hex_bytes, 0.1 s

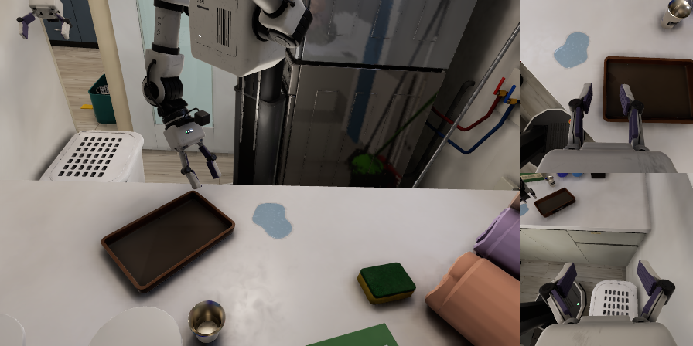R -600 293 948, 16 60 -79, -98 2 -18, 96. L -90 462 561, 47 76 -45, -69 0 -72, 46. Camera 1475, 5 62 79, 100 -8 0

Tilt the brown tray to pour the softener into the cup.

8047FF8068008008000007D07F28D680080080084F
